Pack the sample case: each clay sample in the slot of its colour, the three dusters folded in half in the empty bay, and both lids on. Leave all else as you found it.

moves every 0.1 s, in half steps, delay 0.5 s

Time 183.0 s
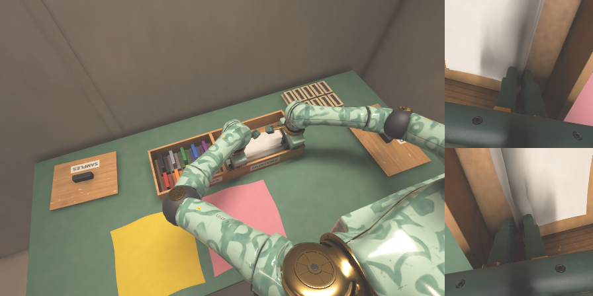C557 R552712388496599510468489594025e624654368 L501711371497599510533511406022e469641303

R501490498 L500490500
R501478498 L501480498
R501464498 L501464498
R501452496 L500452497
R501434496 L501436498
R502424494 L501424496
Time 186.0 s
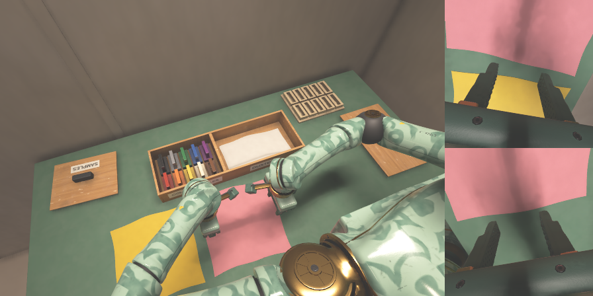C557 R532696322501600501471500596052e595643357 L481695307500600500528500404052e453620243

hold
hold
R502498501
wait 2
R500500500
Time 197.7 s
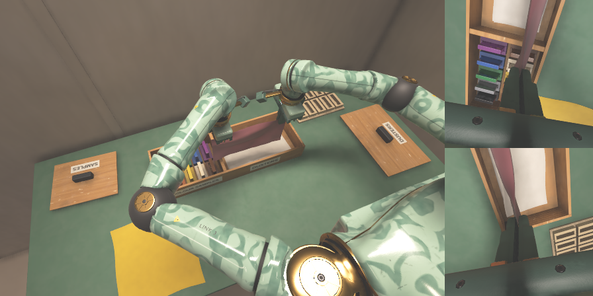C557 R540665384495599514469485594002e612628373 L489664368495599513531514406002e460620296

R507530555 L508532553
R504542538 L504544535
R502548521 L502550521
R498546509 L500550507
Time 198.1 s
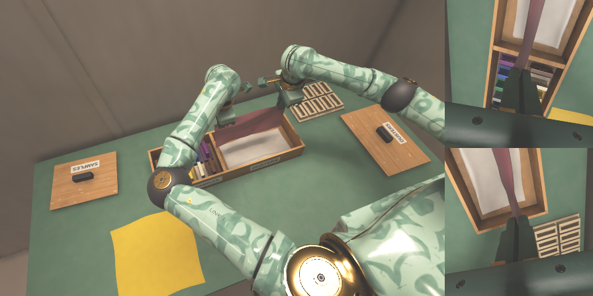C557 R542665400494598517468482593002e612629373 L491664382494599516532517407002e467621307

R498542503 L499544502
R500536500 L500536500
R500528500 L500530500
R500520500 L500522500
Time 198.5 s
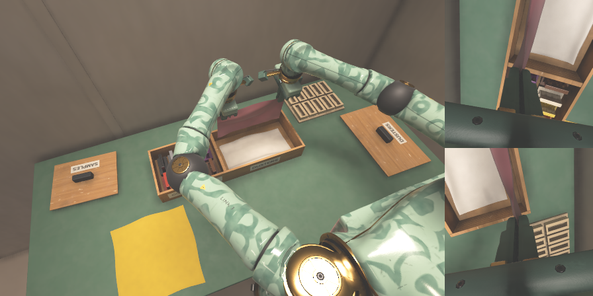C557 R543671411494598519468481593002e611631372 L493670394494598517531518407002e475624315

R500514497 L498514499
R500506497 L500506497
hold
hold
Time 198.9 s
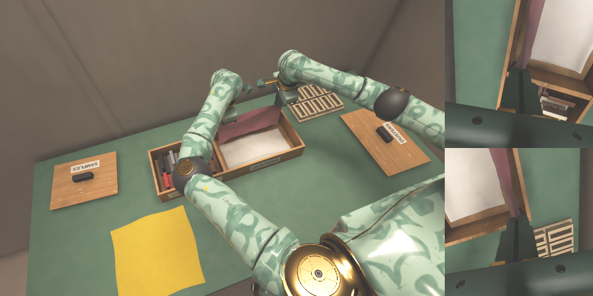C557 R543680413494598519468480593002e610636370 L493679395494598518531519407002e476630315

hold
hold
hold
hold
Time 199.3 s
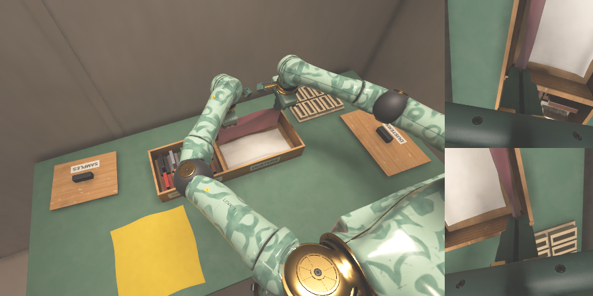C557 R543684413494598519468480593002e610637370 L493683395494598518531519407002e477631315

hold
R503502492 L502502494502500501500
R506504485499498502500 L503504490
R507508480 L505506484
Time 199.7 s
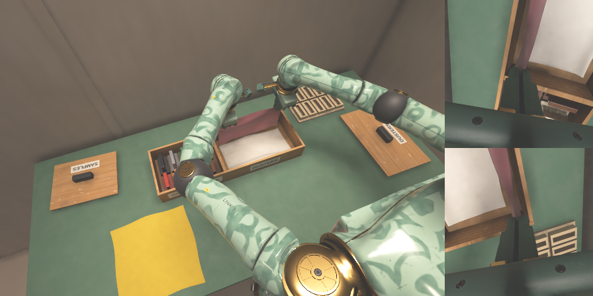C557 R543684413494598519468480593002e610637370 L493683395494598518531519407002e477631315

R508510479 L507506480
R507512478 L508512479
R508514479 L507514478
R508518479 L508516479
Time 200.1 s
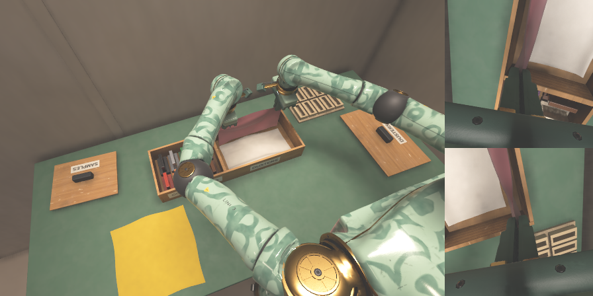C557 R543684412494598519468480593002e611638370 L493683395493598518531520407002e476632315

R507518480498500499500 L507518480498498499500
R507518480 L507518480
R507518480497500500500 L507518480498500499500
R507518480497500500500 L507518480
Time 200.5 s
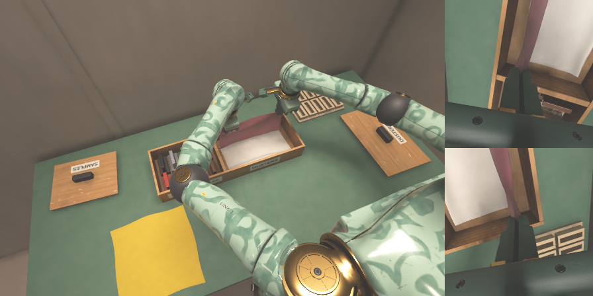C557 R544686408493598519468480593002e615641371 L494685391493598519531520407002e474633312

R507518480496500499500 L507518480498500499500
R507518480 L506518479497500498500
R506518482498500499500 L507518480
R506520482498500499500 L507520480497500500500
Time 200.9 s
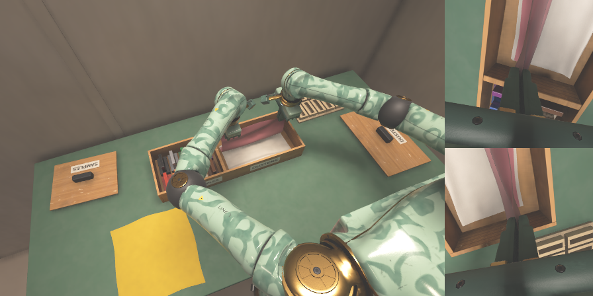C557 R546690404494598518468481593002e617644370 L496689387493598518532519407002e472635310

R507520480497500498500 L507520480497500500500
R507520480 L506520482496500499500
R506520482497500500500 L505520484
R505520484497500500500 L505520484498500499500
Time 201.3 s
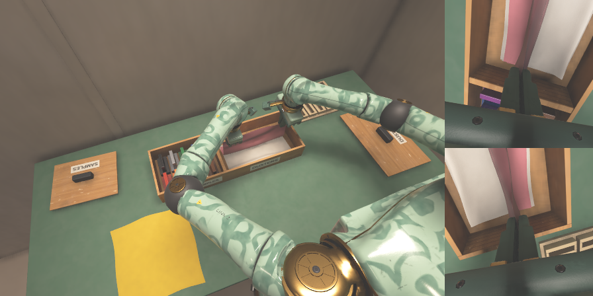C557 R547694400494599516468483593002e619647370 L497693383494598517532518407002e471637307

R505522486496500499500 L505520484498500499500
R505522486 L506522485
R504522485498500499500 L506524485496500499500
R506522485498500499500 L505522486
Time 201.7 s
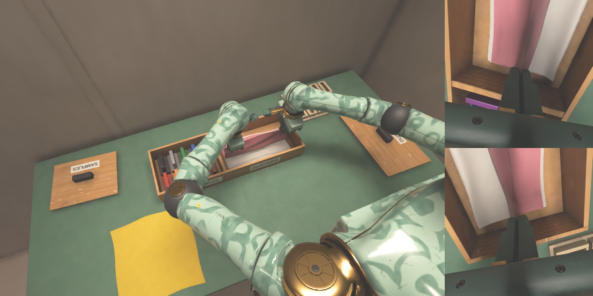C557 R549698396495599514468485593002e621650369 L498698379495599514532515407002e470639306

R505522486 L505520486
R505520486497500500500 L505520486498500499500
R504518488 L504518488
R504514491498500499500 L503514490498500499500
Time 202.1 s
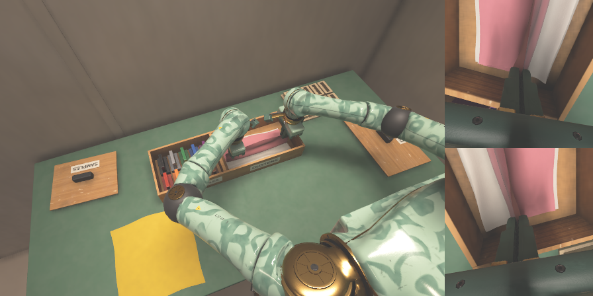C557 R550703393495599512468487594002e622653368 L499702376496599513532514406002e470641304

R503510492498500499500 L503512492
R501506496
hold
hold
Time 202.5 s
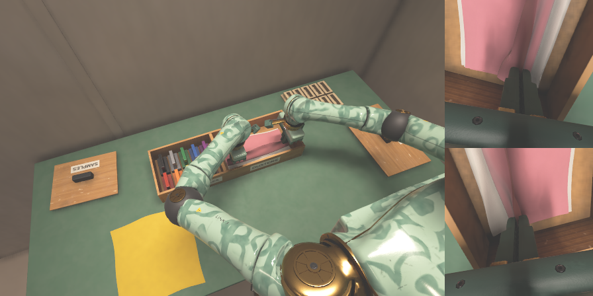C557 R551708390496599510468489594002e623655367 L501707373496599511532512406002e470643303

hold
R502494497498500499500 L501494496497500500500
R504488495 L502488494496500499500
R502484494497500498500 L503482492494500498500
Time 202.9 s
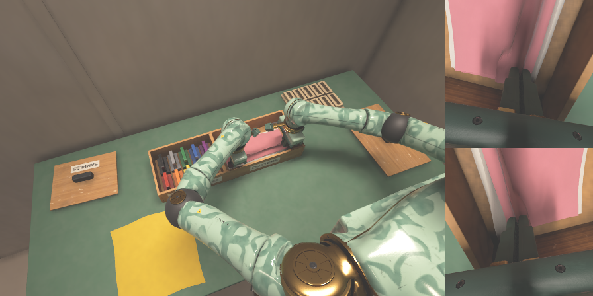C557 R551711389496600509468490594002e623656366 L501710372497599510532511406002e470644302

R502480494495500496500 L502480494494500498500
R503478492 L502480494496500499500
R503480492496500499500 L503482492496500499500
R504488491494500498500 L503486490494500498500
R503494492492500497500 L502492491492500497500
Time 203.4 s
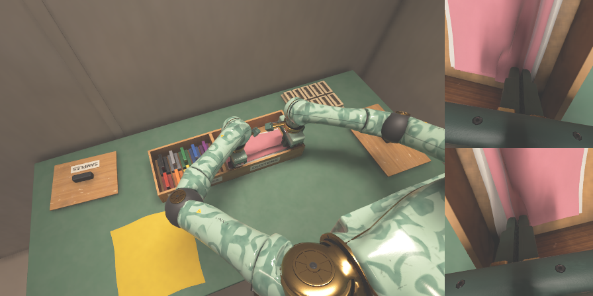C557 R551710389497600509467491594002e623656366 L501709371497600509532509406002e470644303

R500506493494500498500 L502504494494500498500
R501514496496500499500 L502516497496500499500
R502518497 L502520497
R501516498498500499500 L502516497498500499500
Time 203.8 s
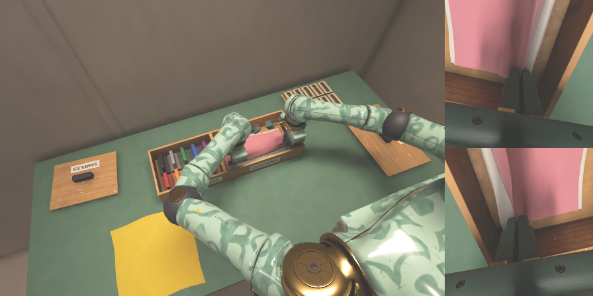C557 R552706387498600506467494594002e623654367 L502705370498600505532505406002e470641303

R501514496 L501514496
R501512496498500499500 L500512497
hold
hold
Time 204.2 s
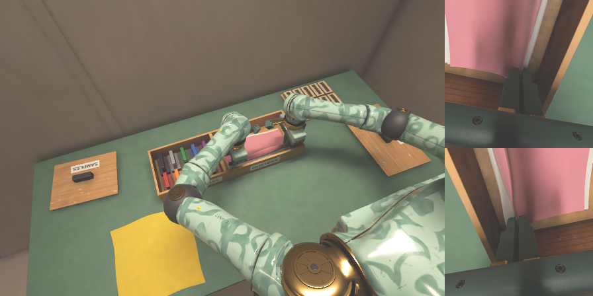C557 R552707386500600501467499594002e622654367 L502706369499600501532501405002e470642304

hold
hold
hold
R500500500500500500516 L501500498500500500516
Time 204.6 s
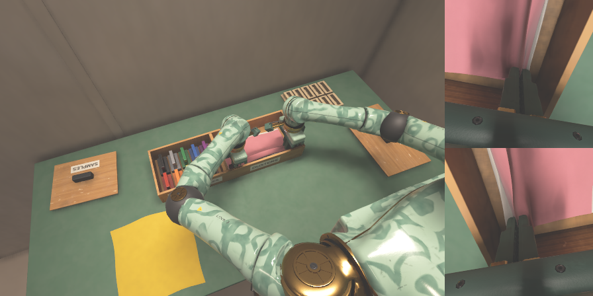C557 R552710385501600500467500595002e622655366 L502709368500600500532500405002e471643304

hold
hold
L500498500
hold
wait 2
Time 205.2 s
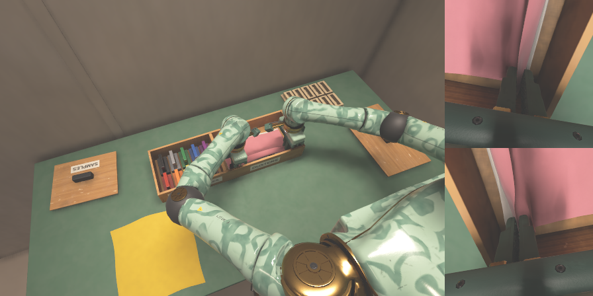C557 R552710386501600500467500595017e622655366 L502709368500600500532500405018e471643304

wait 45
R501490498 L501490498
R501478498 L501478498
R500464500 L500464500
R500452500 L500452500
R501436498 L500434500
R501424496 L500422497
R498422483 L496422482
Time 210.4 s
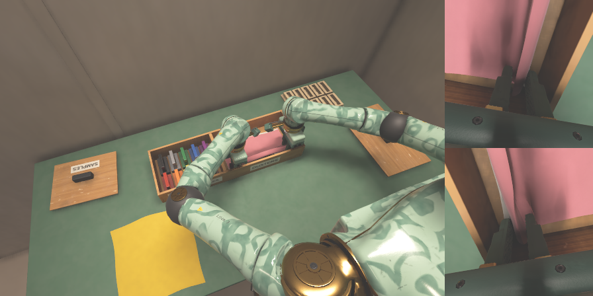C557 R552710385501600500467500595018e622655366 L502709368500600500532500405018e471643304

R492432467500500500500 L492432464
R486456442 L485456439498498499500
R482480424 L480482423
R480496416e480502493 L479496414
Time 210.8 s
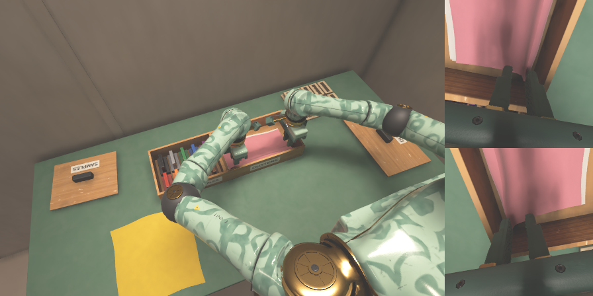C557 R552700385500600500467500594018e622650369 L502699368500600500532500405018e469638304

R479500414500498500534 L478502412497500500534
R479502414 L478502412497498500500
R479502414 L480504413
R479502414 L480504413
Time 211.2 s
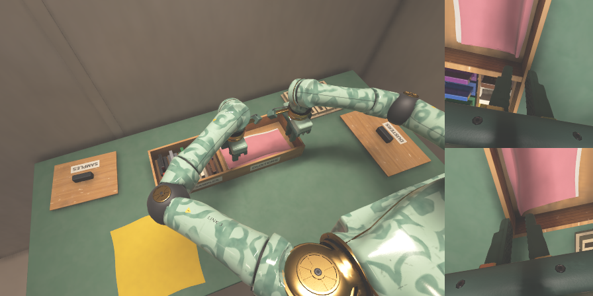C557 R551686379500600500467500595018e622642373 L500685361500600500533501405018e463630299

R480502416499498502500 L478502412
R480502416e462506481 L478502412498498499500
R479504417e460508477 L480504413
R480516423e460512473 L481516418
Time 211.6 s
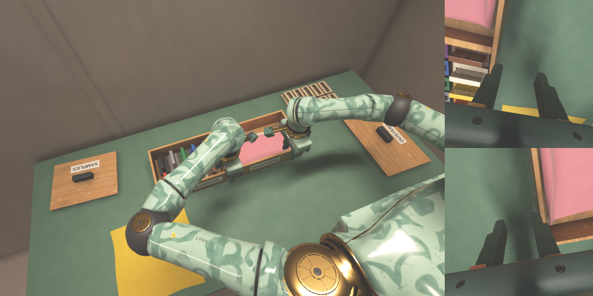C557 R547686361500600501467499594048e617642371 L496685343500600500533500406052e456628283

R485530434e469522472 L484530428
R491542456 L489542452
R496544479499498502500 L494546475
R499536494 L499538492
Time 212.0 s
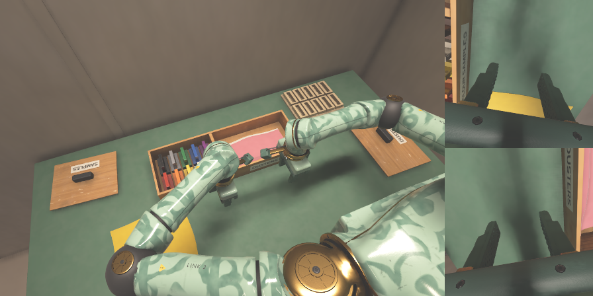C557 R542686343500600501466499594052e609642368 L492685325500600500534500406052e452626265

R501526498 L501526498
R501512498500500500500 L501512498
hold
hold
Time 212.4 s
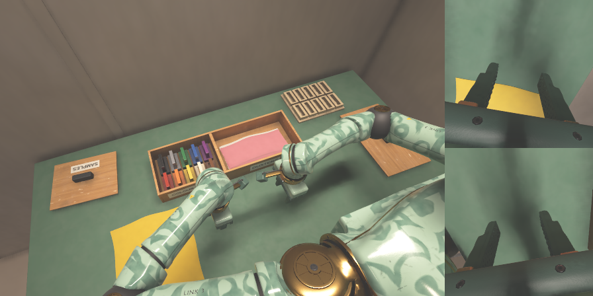C557 R539692329500600501466500594052e603646362 L488691311500600500535500406052e452623250

hold
R500500500 B500501500
B500506500
B500512500
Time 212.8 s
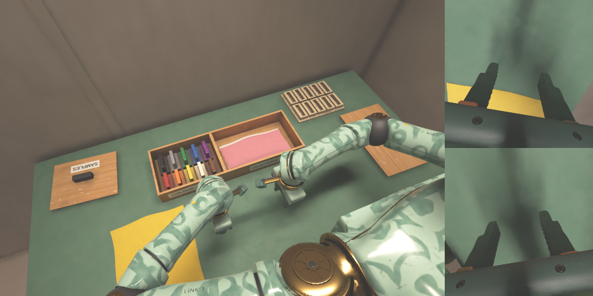C557 R539698329500600500465500594052e603650360 L488697310500600499535499406052e452625250

B500519500
B500525500
B500531500
B500536500
B500541500
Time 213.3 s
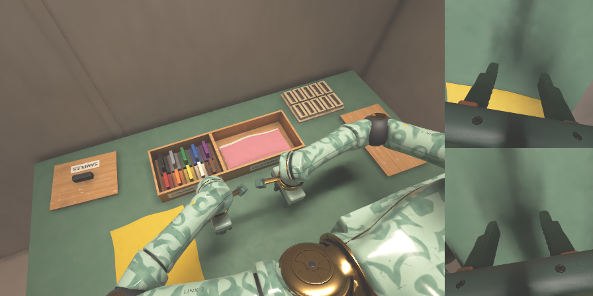C557 R538698328499600500465500594052e603650360 L487697310500600499535499406052e451625249

B500544500
B500548500
B500550500
B500551500
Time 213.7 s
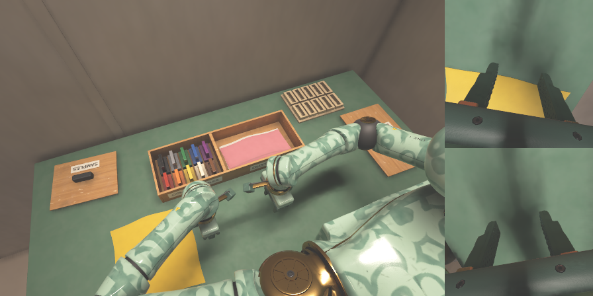C557 R529698325500600500465500594052e593650356 L478697306500600499535499406052e442625246

B500552500
B500552500
B499550501
B499548501
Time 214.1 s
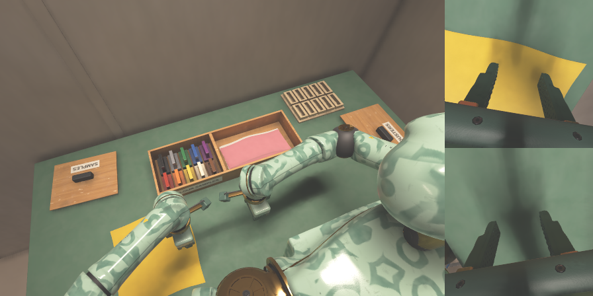C557 R511698318500600500465500594052e576650350 L460697300500600499535499406052e425625239

B500545500
B500541500
B500537500
B500532500
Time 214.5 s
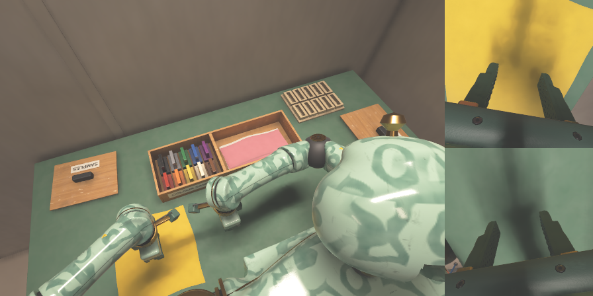C557 R491698311500600500465500594052e555650342 L440697292500600499535499406052e404625232

B500526500
B500520500
B500513500
B500507500
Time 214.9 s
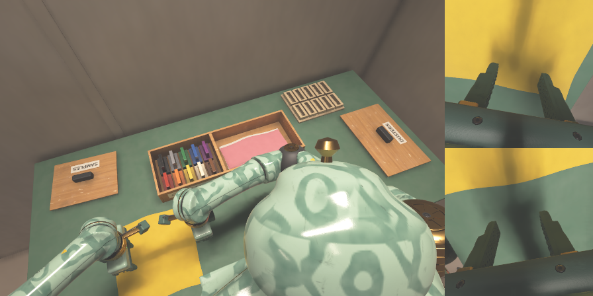C557 R473698304500600500465500594052e537650336 L422697285500600499535499406052e387625224

hold
hold
R503512500 L502512501
R503526500 L503526502
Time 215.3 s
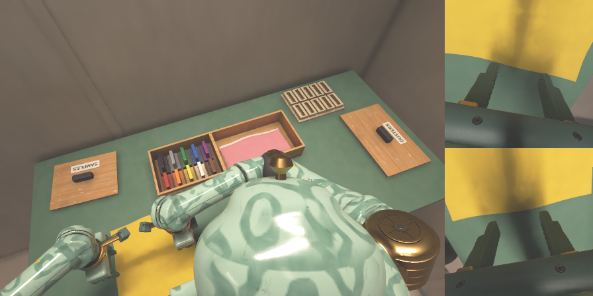C557 R462698300500600500465500594052e527650332 L411697281500600499535499406052e376625220

R503536500 L503536502
R506542499 L505540504
R507544498500502500500 L506544502502502501500
R506546499 L506546502
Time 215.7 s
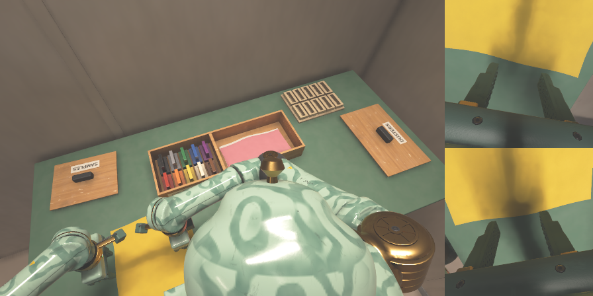C557 R460698299500600500465500594052e525650331 L409697280500600499535499406052e374625220

R503542500 L503542502
R503536500 L502538501
R501530498 L503530500
R501524498e507520488 L500522500
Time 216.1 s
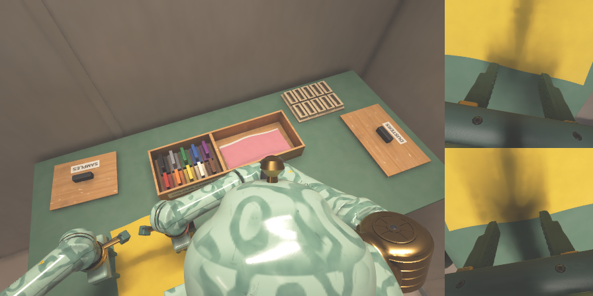C557 R461705299500600500465500594052e527655329 L410704281500600499535499406052e374628222

R501514498 L500514500
R500508500 L500508500
R500506500
hold
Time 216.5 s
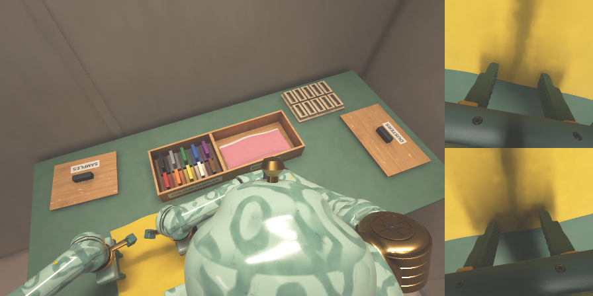C557 R462714299500600500466500594052e529660326 L411714282500600500534500406052e375632225

hold
hold
R500506500500500500490 L500506500498500499490
R500506500500500500490 L500506500498500499490
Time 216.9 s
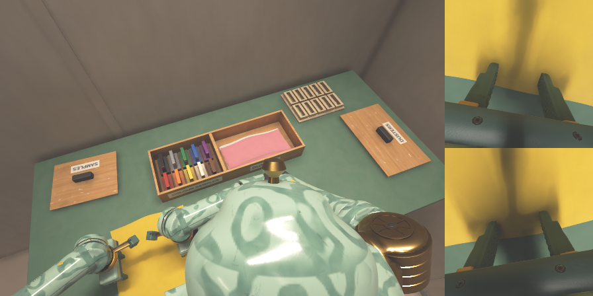C557 R462717299500600500466500594052e529663325 L411717282499600500534500406052e375633226

R500506500502500501490 L501506498498500499490
R500506503503500500490 L501506498498500499490
R500506503503500500490 L501506498498500499490
R499506504503500500490 L501506498498500499490
R499506504502500501490 L501506498498500499490
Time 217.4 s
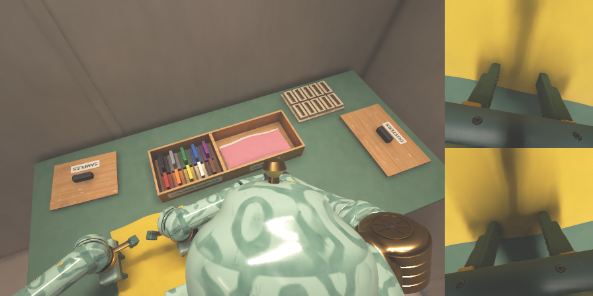C557 R462717299500600499466501594043e529663325 L411717282499600500534501406043e375633226

R501506506502500501490 L500506497498500499490
R501506506502502501490 L500506497498500499490
R500506503501502498492 L500506497498500499492
R500506503501500498492 L501506498498500499494
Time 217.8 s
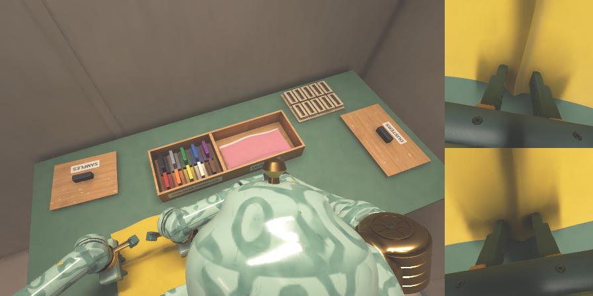C557 R462717298500600500465500594026e529663325 L411717282499600500534501406025e375633226

hold
hold
hold
hold
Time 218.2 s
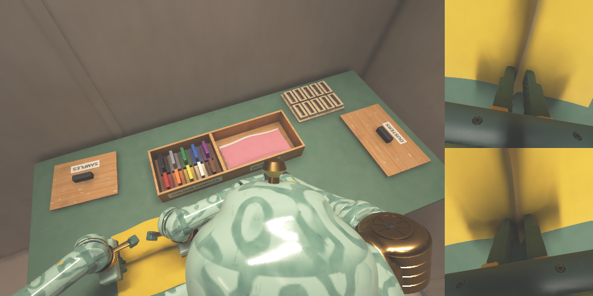C557 R462717299500600499466500594009e529663325 L411717282499600500534500406008e375633226

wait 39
R500498503 L501498496
R500488503 L502490497
R500478503502500501495 L500478500500500500495
R500468500 L500468500
R500460500 L501460498
R501456498 L500454500
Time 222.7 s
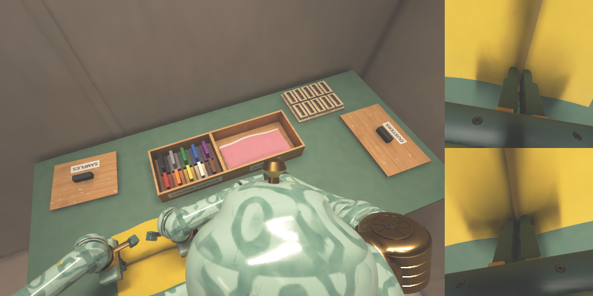C557 R462717299500600499466501594005e529663325 L411716282499600500534500406005e375633226

R500448500 L500448500
R500442500 L500442500
R501436498e488460519 L502436501
R501434498e487456518 L502434501
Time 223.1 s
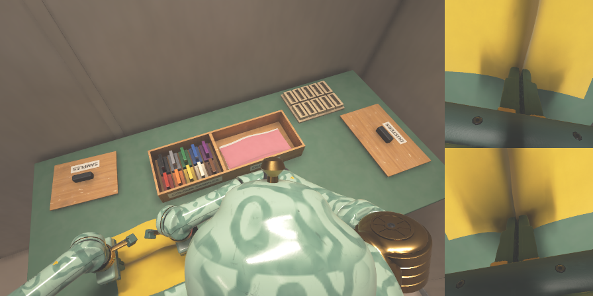C557 R462712299500600500466500594002e529660326 L411712282500600500534500406002e375632225

R501432498e487448518 L500432500
R500430500e487444518 L500430500
R503432502e491444518 L503430502
R506432505e497444518 L505434506
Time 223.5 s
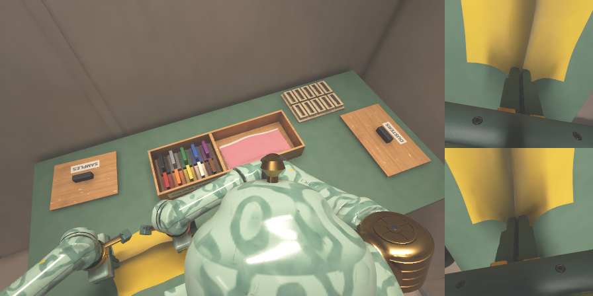C557 R462701299499600500466499594002e527653330 L411700282500600500534500406002e374627222

R515436514e507446520 L514436515
R522442524e518452523 L523442522
R532454534e531462528 L535454533
R539464541e543472529 L541466543
